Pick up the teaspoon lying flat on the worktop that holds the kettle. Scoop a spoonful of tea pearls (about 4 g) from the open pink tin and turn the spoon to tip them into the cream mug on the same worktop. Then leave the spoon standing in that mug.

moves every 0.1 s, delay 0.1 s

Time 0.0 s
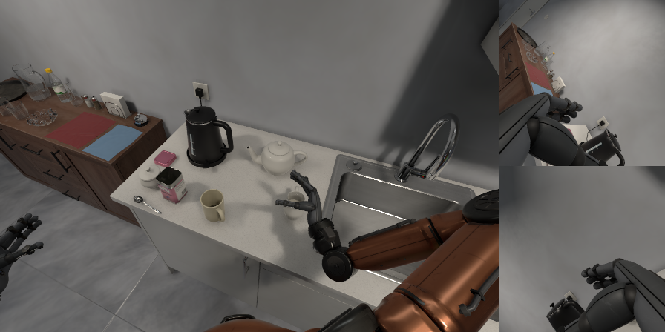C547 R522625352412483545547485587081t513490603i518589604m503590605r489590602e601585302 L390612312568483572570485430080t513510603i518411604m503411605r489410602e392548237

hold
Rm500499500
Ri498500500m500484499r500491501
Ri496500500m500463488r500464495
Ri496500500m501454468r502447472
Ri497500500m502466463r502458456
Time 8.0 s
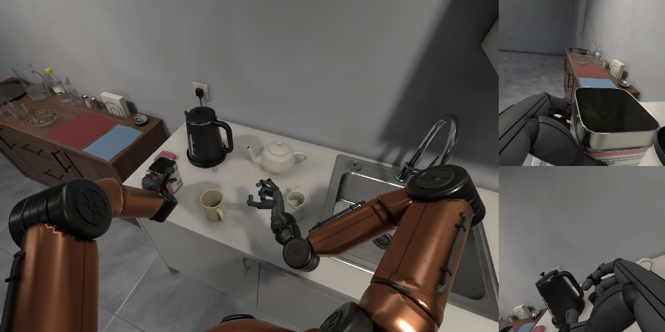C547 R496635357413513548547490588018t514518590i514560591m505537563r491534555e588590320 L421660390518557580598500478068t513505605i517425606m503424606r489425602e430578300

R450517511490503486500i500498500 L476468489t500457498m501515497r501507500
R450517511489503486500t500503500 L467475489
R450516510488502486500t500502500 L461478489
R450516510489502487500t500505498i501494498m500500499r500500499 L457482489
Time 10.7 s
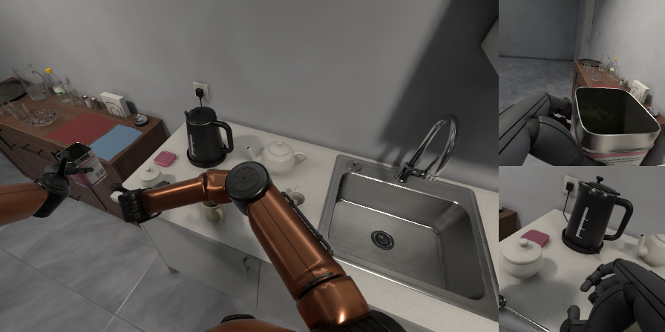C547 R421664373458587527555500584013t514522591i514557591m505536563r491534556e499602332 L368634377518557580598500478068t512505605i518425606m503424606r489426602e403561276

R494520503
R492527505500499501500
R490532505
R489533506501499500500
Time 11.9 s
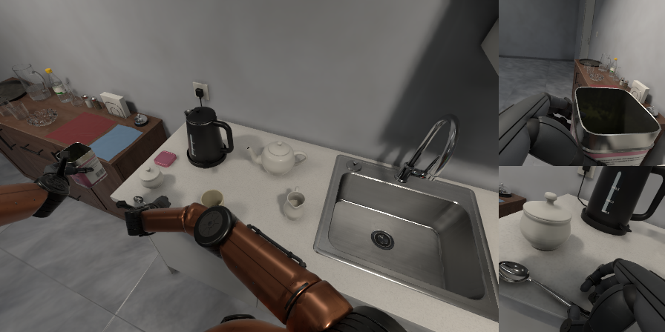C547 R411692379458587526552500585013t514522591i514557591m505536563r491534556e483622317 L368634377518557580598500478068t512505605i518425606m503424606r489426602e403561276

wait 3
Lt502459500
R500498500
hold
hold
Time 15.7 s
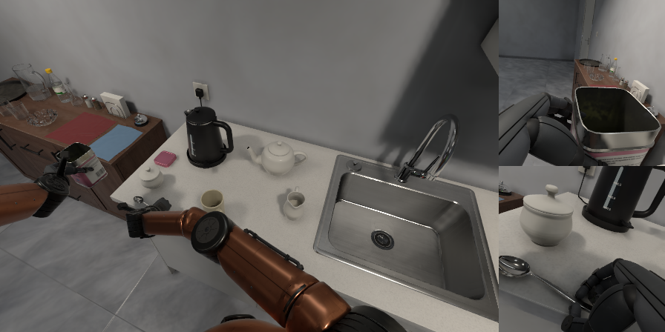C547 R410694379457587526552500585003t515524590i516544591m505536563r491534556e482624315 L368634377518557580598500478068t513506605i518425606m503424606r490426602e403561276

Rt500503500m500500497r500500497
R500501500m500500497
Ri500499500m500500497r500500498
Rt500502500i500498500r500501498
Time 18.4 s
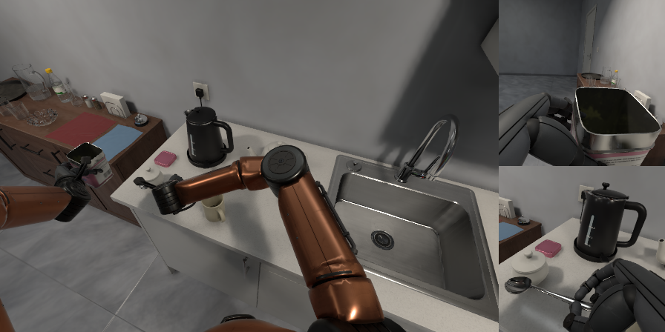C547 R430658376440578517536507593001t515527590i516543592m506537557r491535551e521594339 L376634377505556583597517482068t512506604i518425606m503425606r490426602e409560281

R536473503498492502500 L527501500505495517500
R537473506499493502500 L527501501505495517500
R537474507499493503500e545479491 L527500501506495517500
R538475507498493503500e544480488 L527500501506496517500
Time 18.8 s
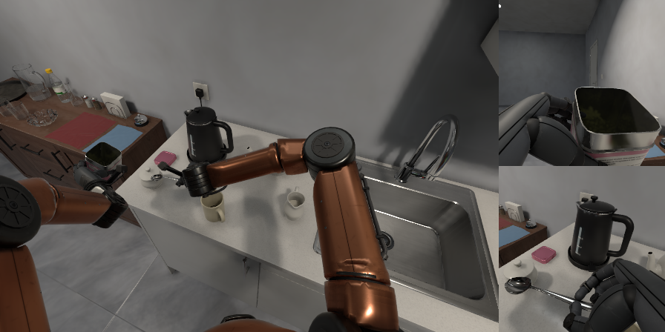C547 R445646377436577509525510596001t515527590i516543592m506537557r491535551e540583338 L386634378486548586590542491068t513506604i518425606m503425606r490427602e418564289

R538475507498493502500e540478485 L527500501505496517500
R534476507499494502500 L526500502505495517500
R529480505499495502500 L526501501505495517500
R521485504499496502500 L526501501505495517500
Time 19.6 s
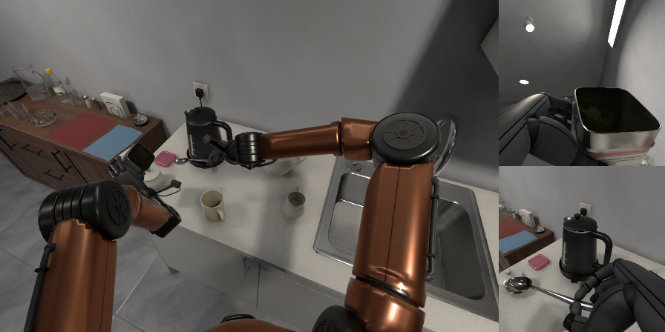C547 R467631382432573498511513599001t515527590i516543592m506537557r491535551e563568328 L408634380457520588558581510068t513506604i518425606m503425606r490427602e438582303

L522501502504496516500
L517501501504497515500
L513501500503498514500
L506500500502499514500
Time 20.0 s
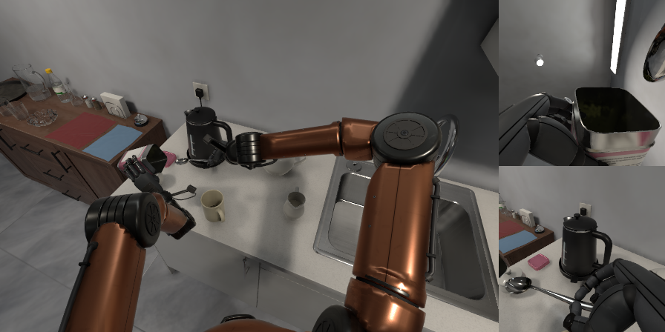C547 R467631381432573498511513598001t515527590i516543592m506537557r491535551e563568328 L417634381449503586536591518068t514506604i518425606m503425606r490427602e446593306

L502500500502500513500
L500500499502500511500
L500500499501500509500t499461500
L500499500501500507500
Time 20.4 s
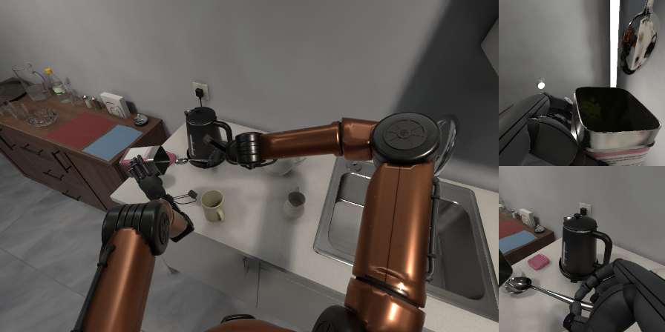C547 R467631382432573498511513598001t515527590i516543592m506537557r491535551e563568328 L419634381449491585518596521068t514506604i518425606m503425606r490427602e448600307

L500499499501500504500
L500499499500500502500
hold
hold
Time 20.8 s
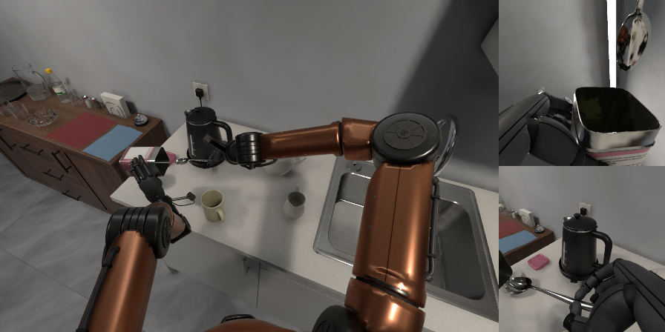C547 R467631382432573498511513598001t515527590i516543592m506537557r491535551e563568328 L419634381449487585512597522068t514506604i518426606m503425606r490427602e448602307

hold
hold
R500500499 L499499499
Lt498461500
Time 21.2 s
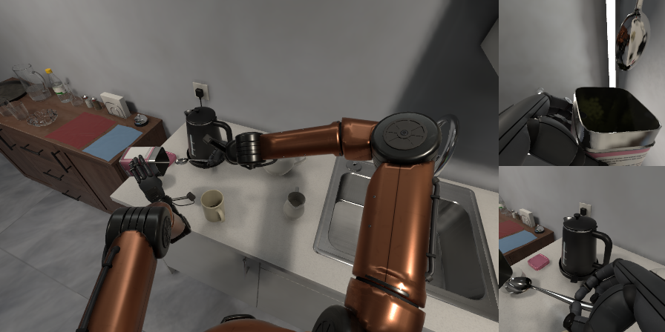C547 R467631382432573498511513598001t515527590i516543592m506537557r491535551e563568328 L419634381449487585512597521068t514506604i518426606m503425606r490427602e448602307

hold
hold
hold
hold
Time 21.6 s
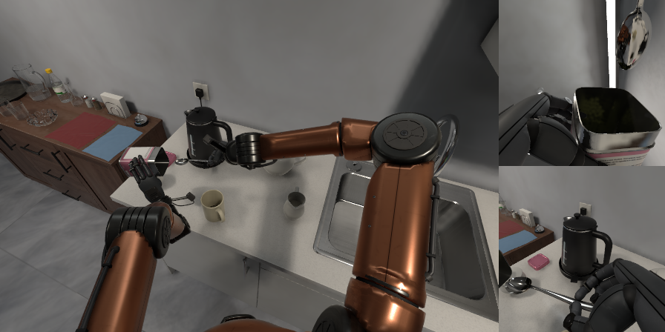C547 R467631381432573498511513598001t515527590i516543592m506537557r491535551e563569328 L419634381449487585512597521068t513507604i518426606m503425606r490427602e448602307

hold
hold
hold
hold
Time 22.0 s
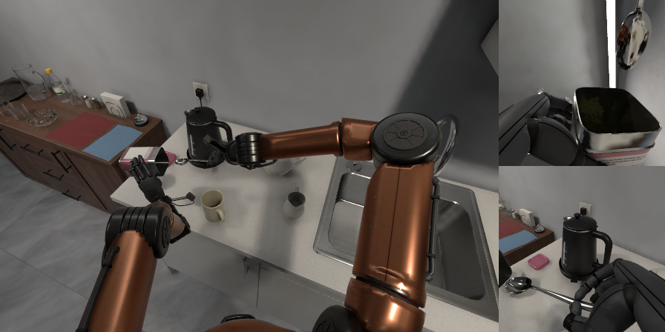C547 R467631381432573498511513598001t515527590i516543592m506537557r491535551e563569328 L419634381449487585512597521068t513507604i518426606m503425606r490427602e448602307

R497499500499500499500
R491499500499500497500
R483497500499501493500
R476497499499501491500
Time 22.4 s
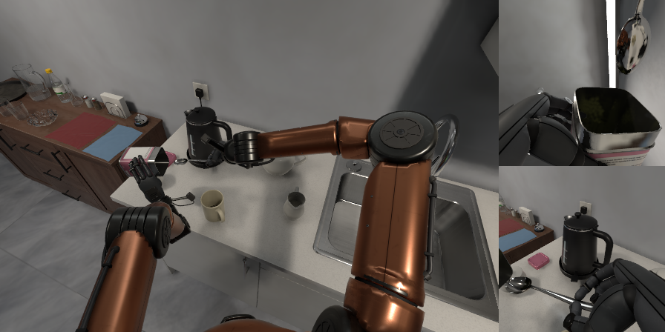C547 R465631382434575497511514598001t515527590i516543592m506537557r491535551e560568329 L419634381449487585512597521068t513507604i518426606m503425606r490427602e448602307

R472498499498501490500
R472501500498501490500e465503509
R473504500499501492500
R476507501499500495500
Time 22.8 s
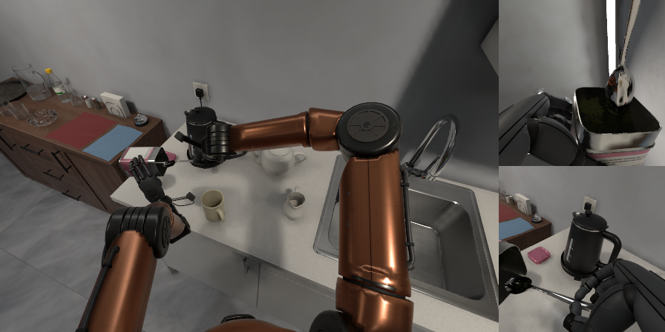C547 R455631382445583496515514598001t515527590i516543592m506537557r491535551e547566332 L419634381449487585512597521068t513507604i518426606m503425606r490427602e448602307

R479508501500500497500
R480507501
R482506501500500501500
R483505502500500503500
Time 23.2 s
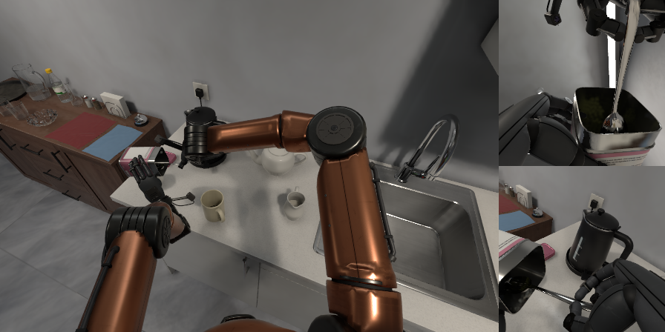C547 R445635382450586496516514598001t515527590i516543592m506537557r491535551e536570335 L419634381449487585512597521068t513507604i518426606m503425606r490427602e448602307

R484505501501500503500
R484504501501500503500
R483505501501500503500
R485505501501501504500
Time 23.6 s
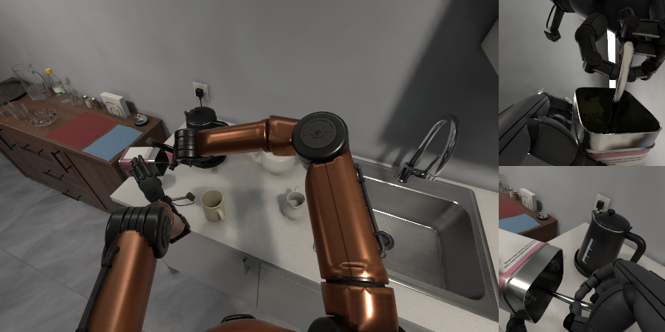C547 R438637383446584496515514598001t514527590i516543592m506537557r491535551e530574336 L419634381449487585512597521068t513507604i518426606m503425606r490427602e448602307

R488506500501500506500
R492508501501500509500e504514504
R497510501501500513500e512520506
R500511500502500516500
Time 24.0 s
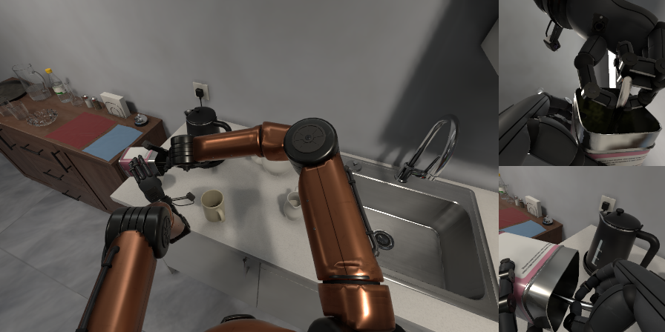C547 R432640383439579497514514598000t514527590i516543592m506537557r491535551e528578337 L419634381449487585512597521068t512507604i518426606m503425606r490427602e448602307

R502511499502500518500
R501509499502500517500
R500505499502500516500
R500503499502500515500
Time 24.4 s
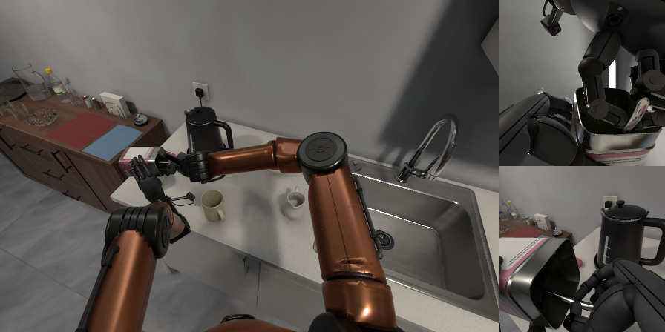C547 R432644383422562498510515598000t514527590i516543592m506537557r491535551e537589339 L419634381449487585512597521068t512507604i518426606m503425606r490427602e448602307

R500501500501500514500
R502499499501500512500
R507498499501500509500
R513498498501500506500 Lt502461501
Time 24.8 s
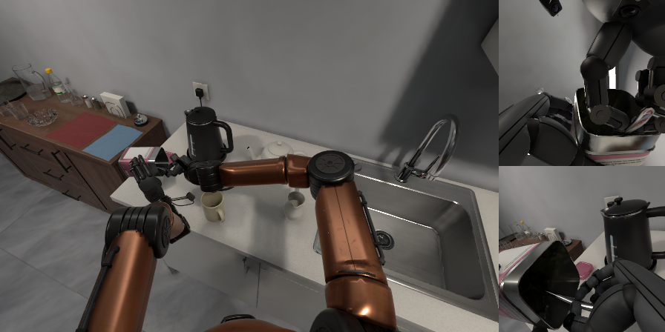C547 R431643383411545499507516599000t515527590i516543592m506537557r491535551e543602340 L419634381450487585511597521068t511507604i518426606m503425606r490427602e448602307

R518498498
R521498497500500500500e520500496
R523498497500500499500e522497495
R524498497500500498500e521493495
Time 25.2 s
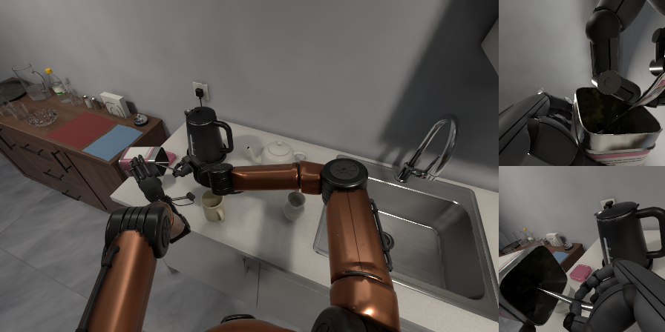C547 R438642383409541499506515599000t515527590i516543592m506537557r491535551e551605338 L419634381449487585512597522068t512507604i518426606m503426606r490427602e448602307

R523497498500500498500 Lt502454499i499525496m500514497r500506500
R523497497499500498500
R521496497499500497500
R520497497500500497500
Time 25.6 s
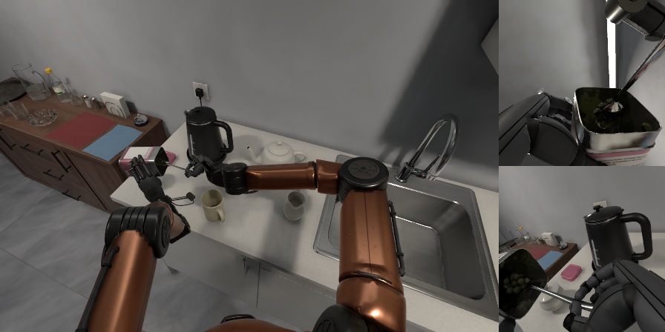C547 R448642382410543500507516599000t515527590i516543592m506537557r491535551e560601336 L419634381449487585512597521068t513507604i518426606m503425606r489428602e448602307

R515498498
R510499499500500499500
hold
R501499499
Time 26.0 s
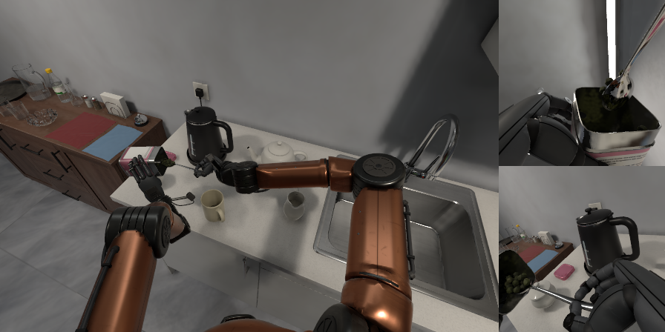C547 R455641381411546500508516598000t515527590i516543592m506537557r491535551e565597334 L419634381449487585512597522068t514506604i518426606m503425606r489428602e448602307

hold
hold
hold
hold
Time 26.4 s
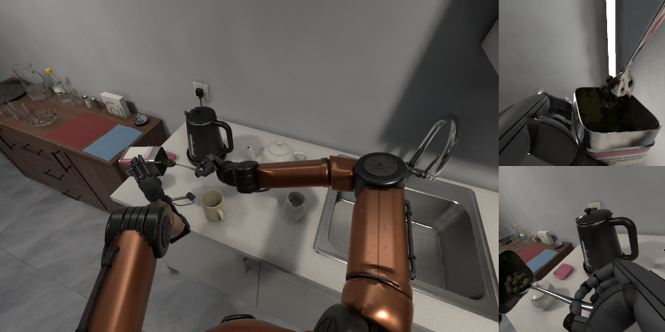C547 R455641381411546500508516598000t515527590i516543592m506537557r491535551e565597334 L419634381449487585512597521068t514506604i518426606m503425606r489428602e448602307

hold
R502499499 L497499499
R504499499 L494500500
R506499499 L491500500500500499500
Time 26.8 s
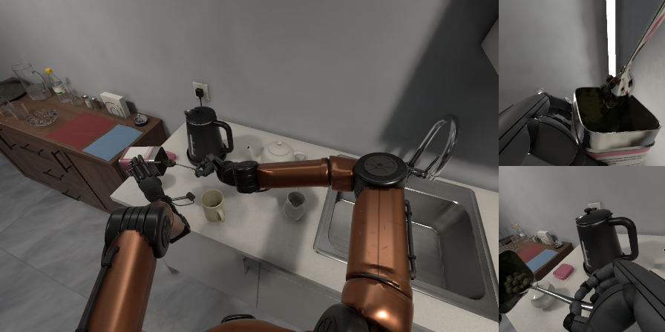C547 R455641381411546500508516598000t515527590i516543592m506537557r491535551e565596334 L418634381449487585512597521068t514506604i518426606m503425606r489428602e448602307

R509498499 L489501500500501498500t500455498r501506500
R513498498 L489502500499501494500
R516500498 L491504500498502490500
R518502498500499500500 L496506499497503487500
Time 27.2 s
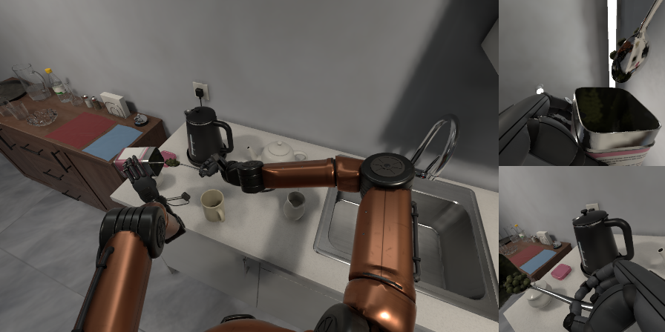C547 R459641381411546500508516598000t515527590i516543592m506537557r491535551e569595332 L414635381450490586516597520068t514506604i518426606m503425606r489428602e446602306

R519504499500499499500 L499507499496503484500
R518507500500498499500 L500507499495503483500
R517510500500498499500 L500506499495504483500
R517513500500498499500 L500507498495504482500
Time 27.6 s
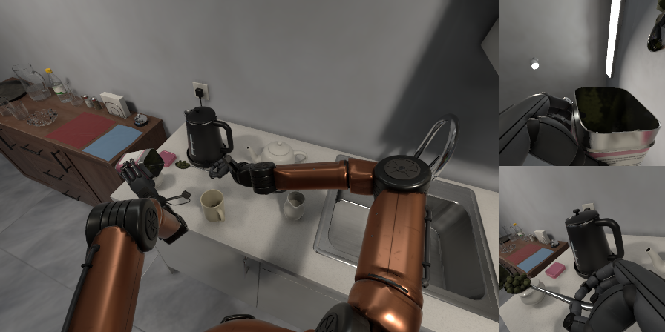C547 R467643381412547498506516599000t515527590i516543592m506537557r491535551e574594330 L413639381453506588538592514068t514506604i518426606m503425606r489428602e443595306

R517515501500498499500 L500507499495504482500t499455498i500526496
R517516501500498499500 L500507499495504482500
R516516501500498499500 L500507499495504483500
R516515501500498499500 L499507499495503483500
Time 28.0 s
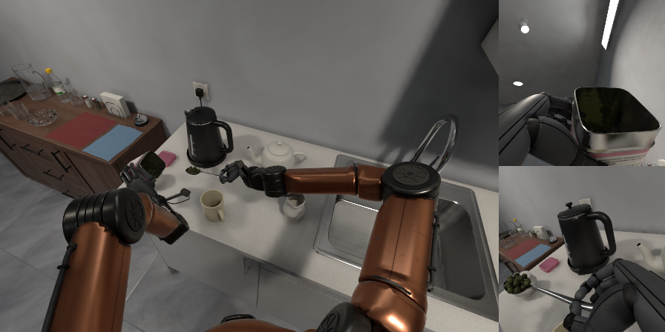C547 R474649381413548495503516599000t515527590i516543592m506537557r491535551e578597327 L413643381463525589562579504068t513506604i518426606m503425606r489428602e439587305

R516516501500498499500 L499507499495503482500
R515516500500498499500 L500507499495504482500
R514515498500498499500 L499508499495504483500
R513514496500498499500 L499507499495504483500
